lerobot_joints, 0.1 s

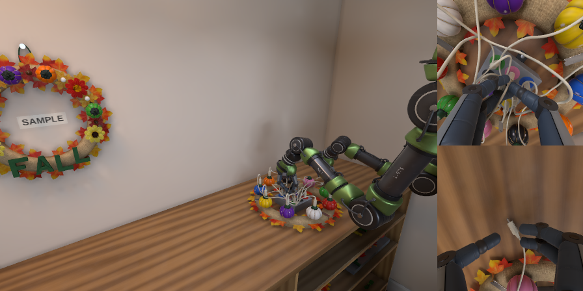R joints -12 8 104 -13 -72 -162, 574 -140 41, 4 -1 -100, -99 10 -4, 27, tips 0 -23 129, 12 22 130, -12 22 130. L joints -7 12 108 -16 -91 -147, 555 175 84, -8 -11 -99, 87 48 -13, 0, tips 0 5 144, 12 -9 147, -12 1 143. Torso joints 614. Base. Camera -62 972 630, 79 -53 -31, -56 -83 -3
{"right_j1.pos": -12.2, "right_j2.pos": 8.3, "right_j3.pos": 103.6, "right_j4.pos": -12.8, "right_j5.pos": -71.6, "right_j6.pos": -162.4, "right_grip.pos": 22, "right_thumb_x.pos": 0.0, "right_thumb_y.pos": -22.8, "right_thumb_z.pos": 129.0, "right_index_x.pos": 11.5, "right_index_y.pos": 21.6, "right_index_z.pos": 130.4, "right_middle_x.pos": -11.5, "right_middle_y.pos": 21.8, "right_middle_z.pos": 130.4, "left_j1.pos": -7.3, "left_j2.pos": 12.4, "left_j3.pos": 107.6, "left_j4.pos": -16.3, "left_j5.pos": -90.9, "left_j6.pos": -147.1, "left_grip.pos": 0, "left_thumb_x.pos": 0.0, "left_thumb_y.pos": 5.0, "left_thumb_z.pos": 143.6, "left_index_x.pos": 11.5, "left_index_y.pos": -9.0, "left_index_z.pos": 146.8, "left_middle_x.pos": -11.5, "left_middle_y.pos": 0.9, "left_middle_z.pos": 143.2, "t1.pos": 613.5, "forward.pos": 0.0, "left.pos": 0.0, "turn_left.pos": 0.0}

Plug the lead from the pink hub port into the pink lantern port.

{"right_j1.pos": -11.5, "right_j2.pos": 7.9, "right_j3.pos": 103.3, "right_j4.pos": -10.4, "right_j5.pos": -70.2, "right_j6.pos": -165.1, "right_grip.pos": 21, "right_thumb_x.pos": 0.0, "right_thumb_y.pos": -21.8, "right_thumb_z.pos": 129.0, "right_index_x.pos": 11.5, "right_index_y.pos": 20.6, "right_index_z.pos": 130.4, "right_middle_x.pos": -11.5, "right_middle_y.pos": 20.8, "right_middle_z.pos": 130.4, "left_j1.pos": -7.6, "left_j2.pos": 12.1, "left_j3.pos": 107.1, "left_j4.pos": -16.9, "left_j5.pos": -90.2, "left_j6.pos": -146.8, "left_grip.pos": 0, "left_thumb_x.pos": 0.0, "left_thumb_y.pos": -16.9, "left_thumb_z.pos": 130.6, "left_index_x.pos": 11.5, "left_index_y.pos": 13.0, "left_index_z.pos": 135.7, "left_middle_x.pos": -11.5, "left_middle_y.pos": 13.0, "left_middle_z.pos": 136.4, "t1.pos": 613.4, "forward.pos": 0.0, "left.pos": 0.1, "turn_left.pos": 0.0}
